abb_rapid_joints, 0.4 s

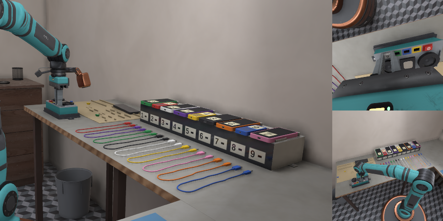R joints -67 -5 115 0 70 45, 267 482 65, 0 0 -100, -37 93 0, 17. Camera 289 -1099 360, 29 94 -20, 96 -29 5
MoveAbsJ [-66.9,-5.0,114.9,-0.2,70.2,45.2], vmax, fine, tool0;
g_MoveTo 16.6;

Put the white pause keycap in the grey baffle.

MoveAbsJ [-66.9,-5.1,114.5,-0.1,70.9,45.2], vmax, fine, tool0;
g_MoveTo 7.6;
